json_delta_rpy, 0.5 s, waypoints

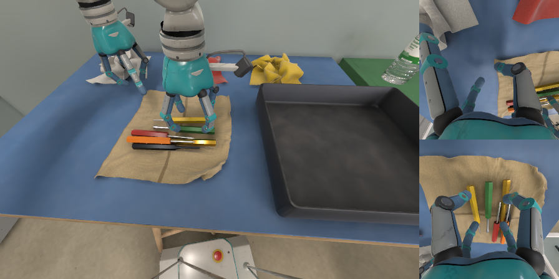R 393 -13 49, -1 0 -100, -55 84 0, 73, tips 0 -47 124, 39 0 124, 0 39 124, -39 0 123. L 565 130 46, -1 -9 -100, 42 -90 8, 28, tips 0 21 123, 96 0 109, 0 -21 123, -96 0 109. Base. Head -9 52. Camera 151 -11 278, 61 -9 -79, -15 -99 0

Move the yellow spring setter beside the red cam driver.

{"right": {"position": {"x": 7.2, "y": -5.6, "z": -0.4}, "rotation": {"roll": 0.0, "pitch": 0.1, "yaw": 0.9}, "grip": 0.32, "thumb": {"thumb_x": 0.0, "thumb_y": 17.3, "thumb_z": -0.4}, "index": {"index_x": -14.8, "index_y": 0.0, "index_z": -0.4}, "middle": {"middle_x": 0.0, "middle_y": -14.8, "middle_z": -0.4}, "ring": {"ring_x": 14.7, "ring_y": 0.0, "ring_z": -0.4}}, "left": {"grip": 0.22, "thumb": {"thumb_x": 0.0, "thumb_y": -0.2, "thumb_z": -0.1}, "index": {"index_x": -0.6, "index_y": 0.0, "index_z": 0.0}, "middle": {"middle_x": 0.0, "middle_y": -0.2, "middle_z": 0.3}, "ring": {"ring_x": -0.2, "ring_y": 0.0, "ring_z": -0.1}}, "base": {"forward": 0.1, "left": 0.0, "turn_left": 0.0}}
